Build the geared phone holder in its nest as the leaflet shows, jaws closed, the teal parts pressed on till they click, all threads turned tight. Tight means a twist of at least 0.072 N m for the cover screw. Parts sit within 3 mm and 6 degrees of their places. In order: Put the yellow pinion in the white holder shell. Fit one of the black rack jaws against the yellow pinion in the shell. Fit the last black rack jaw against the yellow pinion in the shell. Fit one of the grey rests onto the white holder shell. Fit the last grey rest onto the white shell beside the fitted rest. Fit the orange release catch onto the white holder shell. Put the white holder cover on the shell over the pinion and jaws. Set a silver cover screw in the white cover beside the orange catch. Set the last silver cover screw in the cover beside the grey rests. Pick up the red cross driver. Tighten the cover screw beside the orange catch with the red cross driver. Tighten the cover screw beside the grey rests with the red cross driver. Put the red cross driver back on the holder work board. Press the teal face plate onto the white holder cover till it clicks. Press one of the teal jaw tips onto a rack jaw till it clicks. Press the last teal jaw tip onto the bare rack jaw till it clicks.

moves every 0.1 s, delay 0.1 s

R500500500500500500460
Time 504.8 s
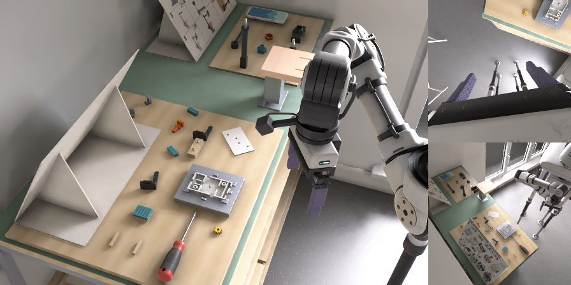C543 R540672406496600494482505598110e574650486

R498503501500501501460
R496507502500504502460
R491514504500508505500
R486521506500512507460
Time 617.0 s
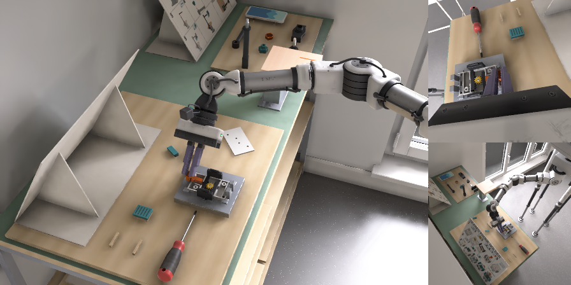C543 R484730467474568432407500536008e589682501

R500500497
hold
R500501497
R500501498
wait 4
R499501498
hold
R498501498
R498501497
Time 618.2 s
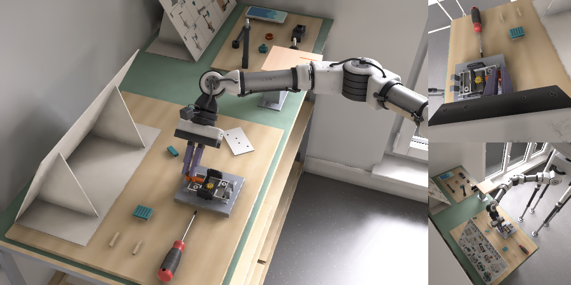C543 R484730467474568431407501536008e589682501

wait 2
R499501497
R499500496
hold
R499501496
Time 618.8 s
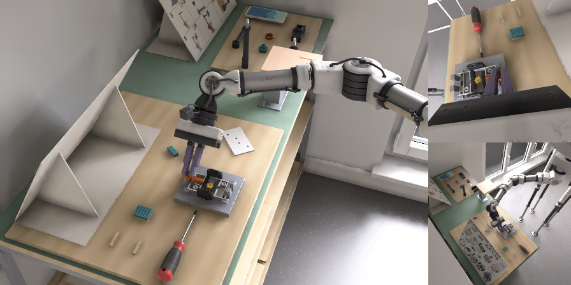C543 R484730467474568432407501536008e589682501

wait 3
R499501494
R499501493
R500501492
R500500491
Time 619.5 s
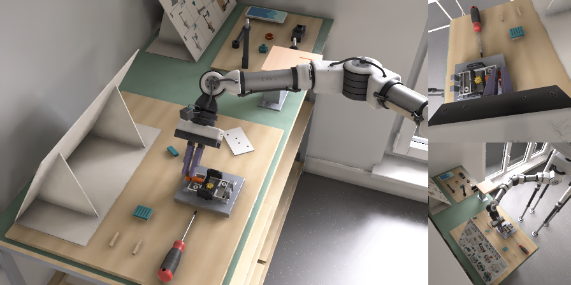C543 R484730466474569432407500536008e589682501

hold
R499501492
hold
hold
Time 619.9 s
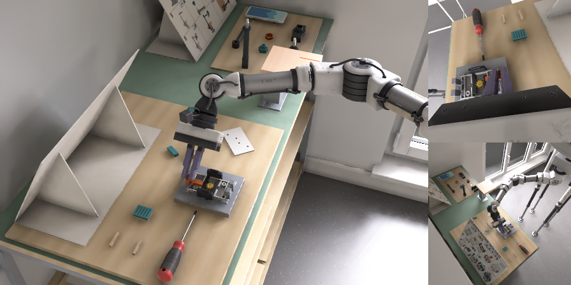C543 R484730464474567431407501536008e589682501

hold
R501501501
hold
R501501502
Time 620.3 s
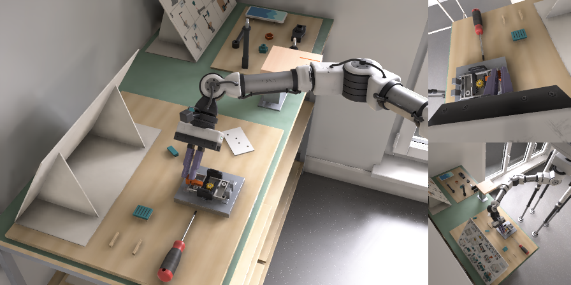C543 R484730464474567431407501536008e589683501

R501501503
R500501503
R499501503
hold
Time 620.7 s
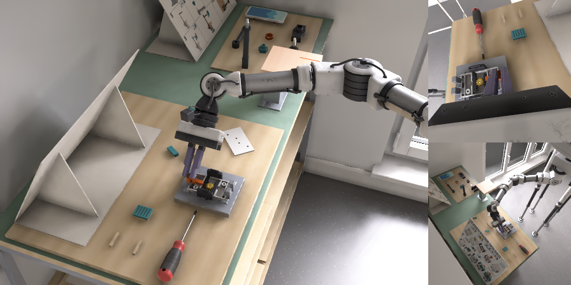C543 R484730465474567431407501536008e589683501

R499500501
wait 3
R499501500
R498501500
hold
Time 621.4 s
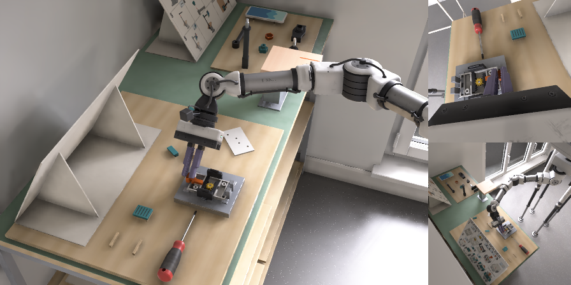C543 R484730465474567431407501536008e589682501

R498502499
R499502498
R499502497
R501501497
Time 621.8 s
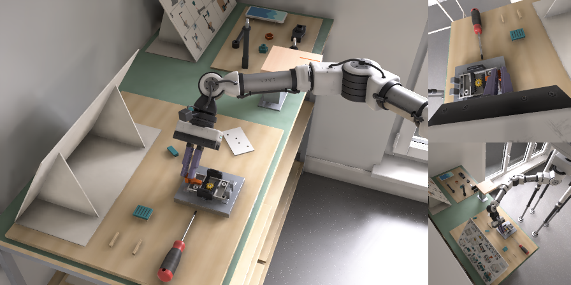C543 R484730465474567431407501536008e588683501

hold
R502502499
hold
R501501500
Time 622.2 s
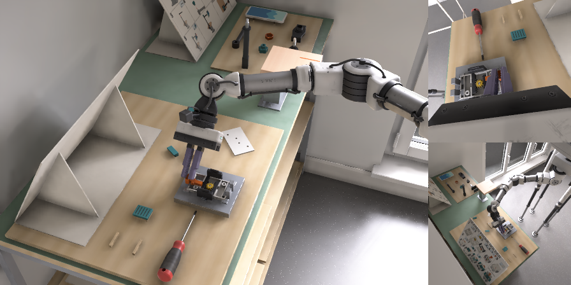C543 R484730464474567431407501536008e589683501

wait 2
R500499501499500500500
R500498503499500501500
R500498505498500501500
R501498506498500501500
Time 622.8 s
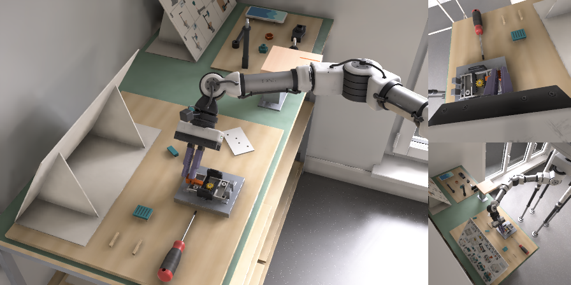C543 R484730465474567430407501536008e589683501

hold
hold
hold
hold
hold
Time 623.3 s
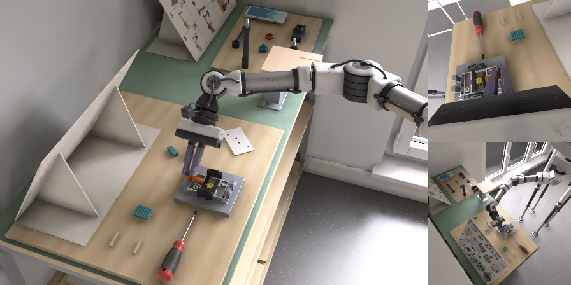C543 R484730466473565429407500536008e590684501

hold
hold
hold
hold
R500501499
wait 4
R499501499
hold
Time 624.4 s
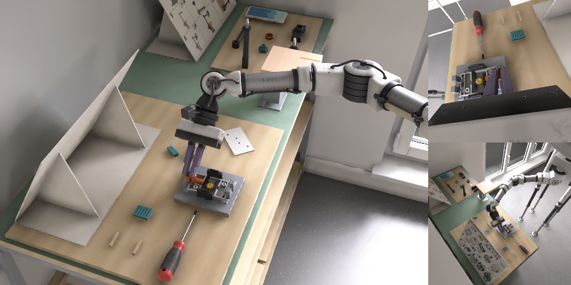C543 R484730466473565429407500536008e589684501

hold
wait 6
R501500500500499500500
hold
hold
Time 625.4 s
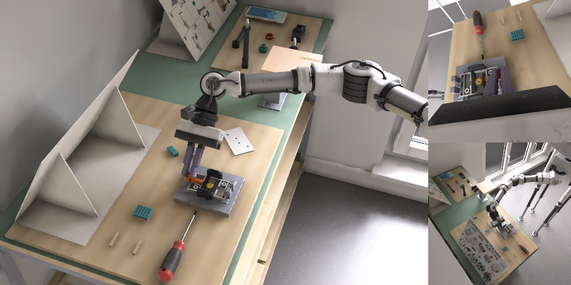C543 R484730466473565429406500535008e589684501

hold
R500501500
R500502501
R500503501
R499503500
R499504500
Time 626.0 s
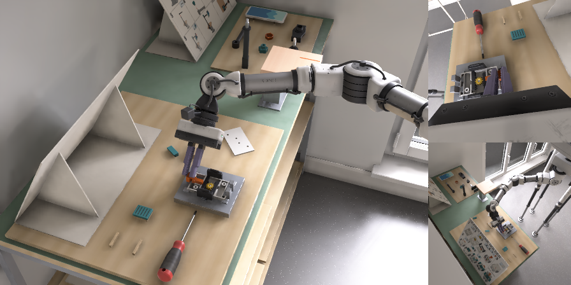C543 R484730466474565429406501535008e589684501

R500500500
hold
hold
hold
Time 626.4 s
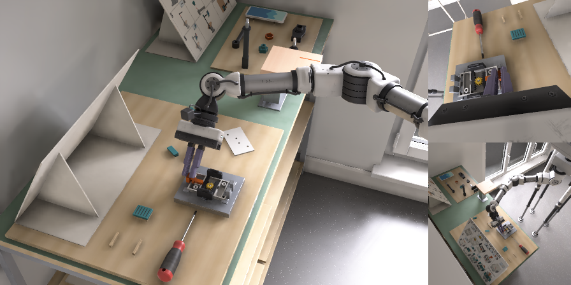C543 R484730466474565429406500535008e589684501

hold
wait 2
R499501499
hold
hold
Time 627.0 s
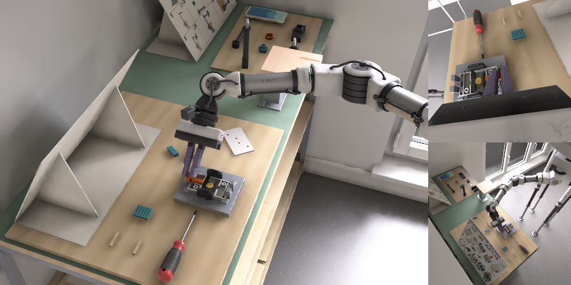C543 R484731466474565429406500535008e589684501

R500501500
R500502500
hold
R499502500
hold
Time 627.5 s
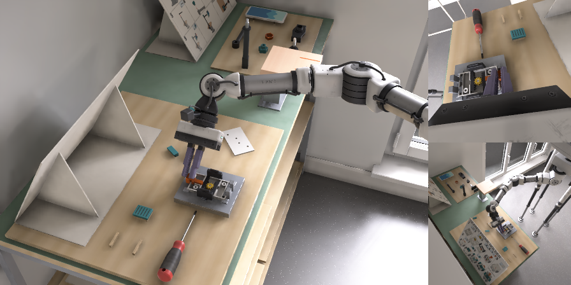C543 R484731466474565429406500535008e589684501

R500501500
R500501500
R500502500
hold
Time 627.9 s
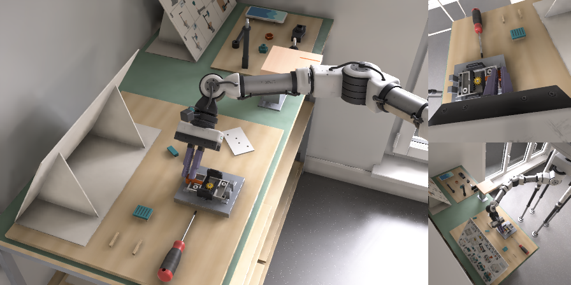C543 R484732466474565429406500535008e589685500

hold
hold
hold
R500501500
R500502500
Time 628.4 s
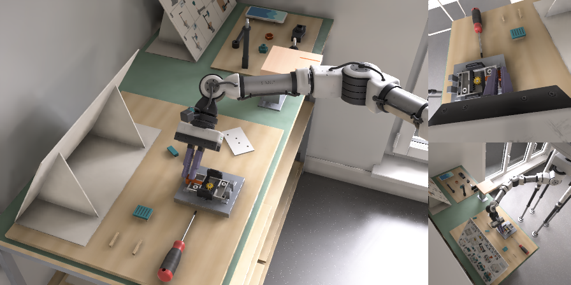C543 R484732466474565429406500535008e589685500

hold
hold
R500501500500500500510
R500501500500500500506
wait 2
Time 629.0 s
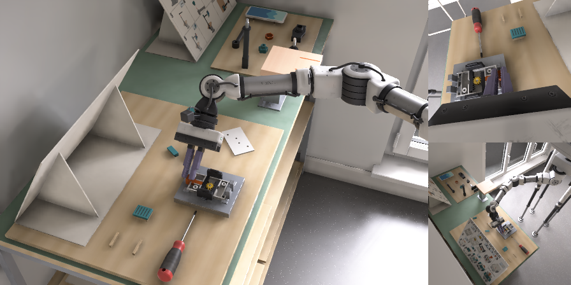C543 R484732466474565429406500535008e589685500

hold
hold
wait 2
R500494500
R500490500
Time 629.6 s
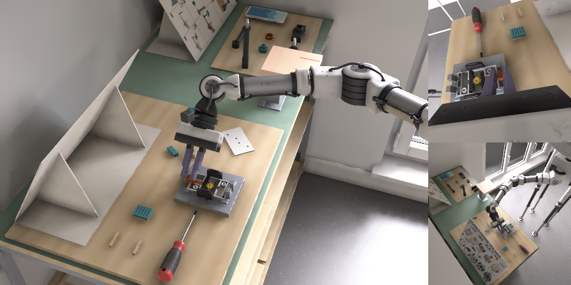C543 R484733466474565429406500535014e589685500

R501488501500505500500
R501489502500511500540
R503490504500517500540
R503490505500519500540
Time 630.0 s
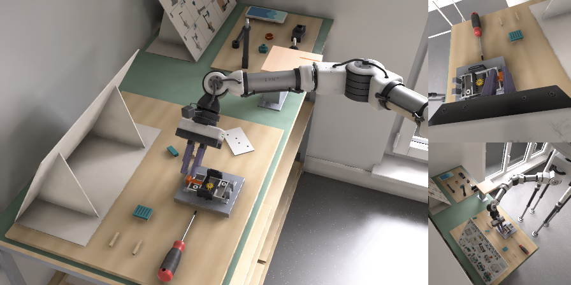C543 R484728466467565432410500544014e595682504

R505491506500520500540
R505492506500520500540
R507494506500520500540
R507495507500520500529
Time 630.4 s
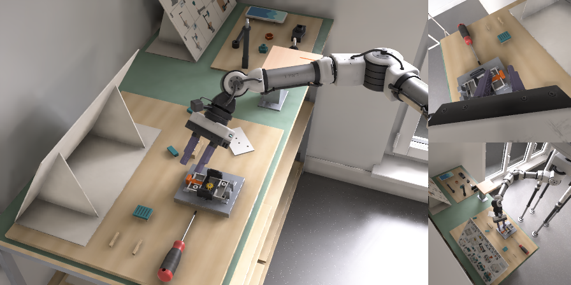C543 R486725469449566444426500567050e606677509

R508496507500520500500
R508497507500520499500
R509498507500520499500
R509499508500520499500
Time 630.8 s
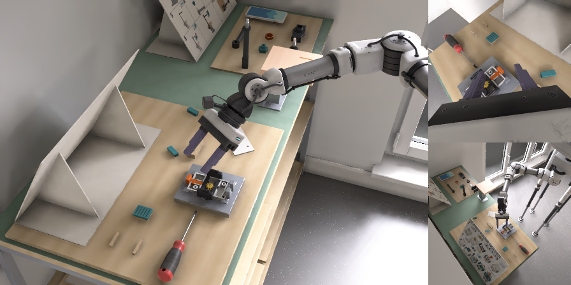C543 R489723471436566461448500585072e613663512

R509500507500518499500
R508500506500516499500
R509501505500514499500e498465492
R510501506499516499500e513504504
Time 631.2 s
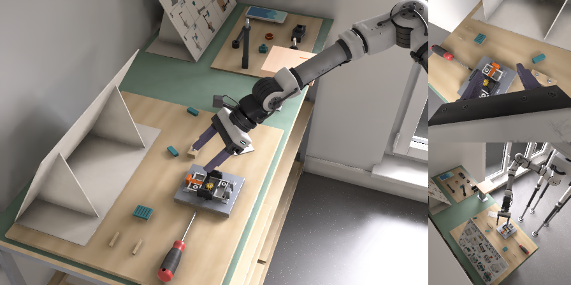C543 R493723474429567478470499595072e612642508

R512503509499519499500e521536512
R511502510500520500500e520540511
R512502510500520500500
R512503510500521499500
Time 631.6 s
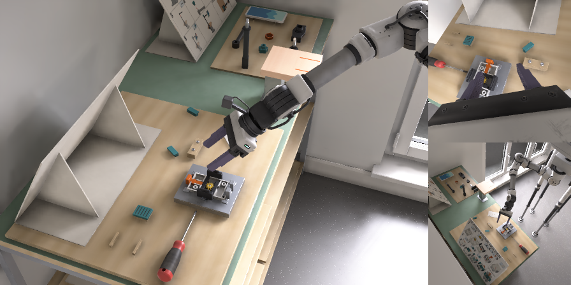C543 R497724478426568496494500600072e620656512

R513504511500521499500
R514504510500520499500
R514504510500520500500e501516501
R515504509500521499500e497513500
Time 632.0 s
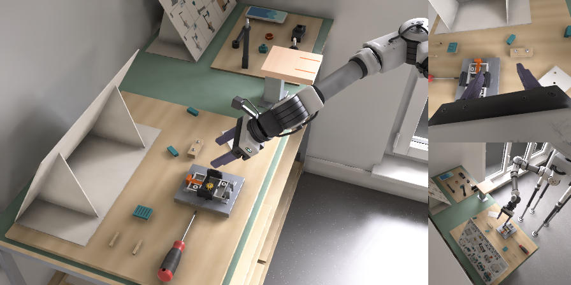C543 R502725481428568514519500598072e622664513

R515505508500521499500e490504499
R515505509500520499500e490500499
R514504509500520499500e490503499
R515504509500520499500e490506499
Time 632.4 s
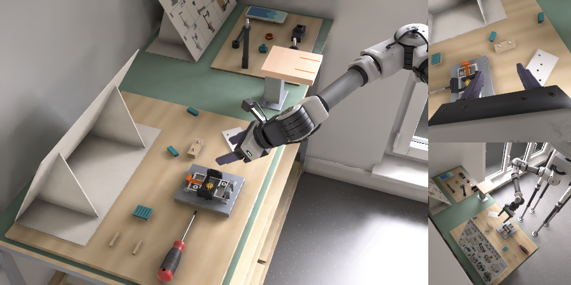C543 R508726485435569534546500589072e620667513

R515504509500520499500
R515506509500520499500
R515505509499520499500
R515505509499520499500
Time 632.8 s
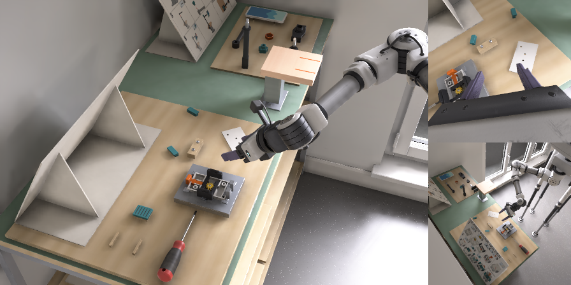C543 R515728489450569551571500570072e615671512

R515505509500521499500
R514506509500521499500
R513507509500519500500e485499496
R509507509499516500500e486488497
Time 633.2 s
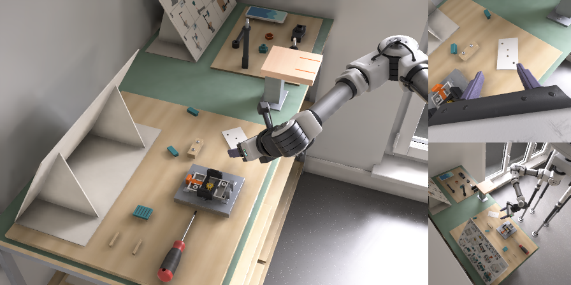C543 R521730493467570563588500547072e609674510

R504507508500512500500e487484498
Re491491498
R500502501500502499500
hold
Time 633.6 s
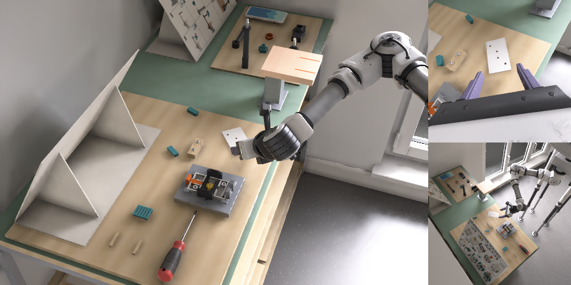C543 R522733495475570567594500535072e606670510

hold
hold
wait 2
R498503504
R496507507
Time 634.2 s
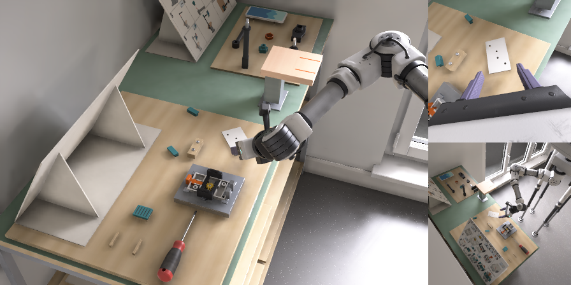C543 R522733495476570567594499535072e606670510

R495512510
R494513511
R495511511
R497508508
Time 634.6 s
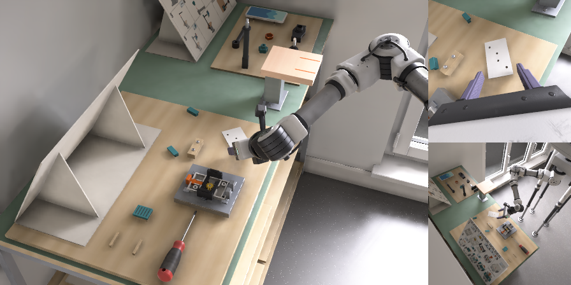C543 R520737499476571567594499535072e606671510

R499505504
hold
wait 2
R500500500500500501460
R500500500500500501460
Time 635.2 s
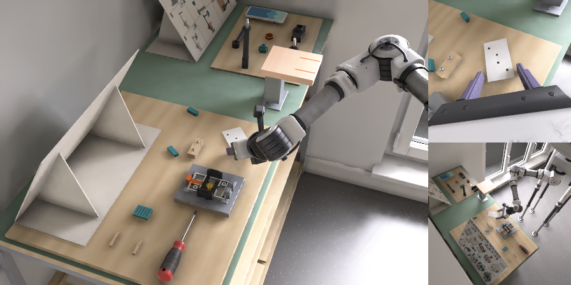C543 R520739501476570567594499535072e606672510

R500500500500500500460
hold
R499500500500500500460
R500500500500500500490
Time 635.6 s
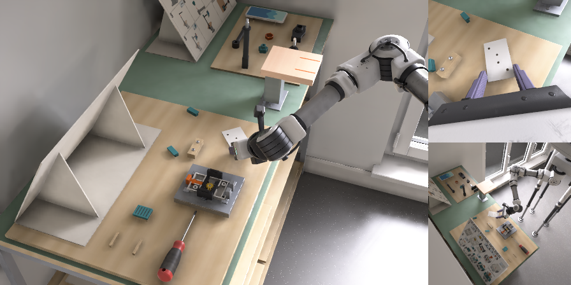C543 R520739501475570567594500535057e606673510

R500500500500500500490
R500500500500500500490
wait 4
R500495500
R500490499
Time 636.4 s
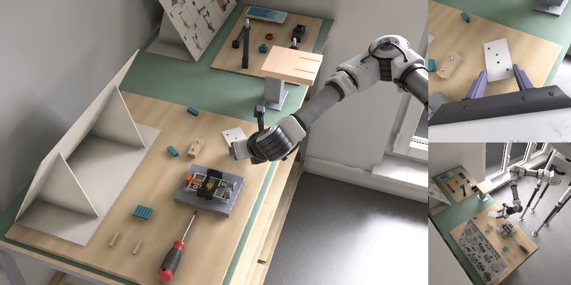C543 R520738501475570567594500535057e606672510

R498485495500495500500
R495483490500489500500
R492483482500484500500
R489484474500481500500
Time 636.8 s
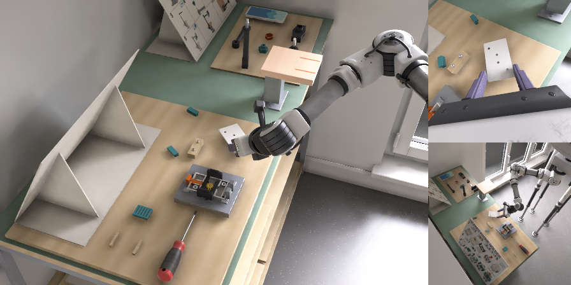C543 R518733498469570564590500543057e607669510

R487486468500480500500
R486488465500480500500e498487500
R486491463500480500500e494489498
R486491462501480501500e493489498
